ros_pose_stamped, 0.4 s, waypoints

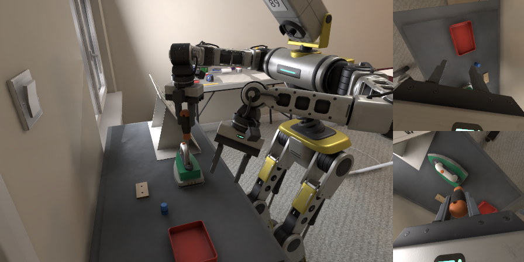R 515 3 246, 0 0 -100, -66 75 0, 33. L 507 240 191, 41 2 -91, 74 -59 32, 54. Base. Camera 783 717 574, -35 -83 -43, -91 41 -4
right_pose: {position: {x: 0.5149, y: 0.0034, z: 0.2457}, orientation: {x: 0.351, y: -0.936, z: 0.001, w: 0.002}}
right_gripper: {position: 0.0326}
left_pose: {position: {x: 0.5072, y: 0.2403, z: 0.1907}, orientation: {x: 0.872, y: 0.443, z: 0.190, w: 0.088}}
left_gripper: {position: 0.0539}
base: {forward: 0.0000, left: 0.0000, turn_left: 0.000}

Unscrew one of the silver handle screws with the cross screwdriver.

right_pose: {position: {x: 0.5142, y: 0.0032, z: 0.2497}, orientation: {x: 0.161, y: -0.987, z: 0.000, w: 0.002}}
right_gripper: {position: 0.0003}
left_pose: {position: {x: 0.5076, y: 0.2402, z: 0.1903}, orientation: {x: 0.872, y: 0.443, z: 0.190, w: 0.088}}
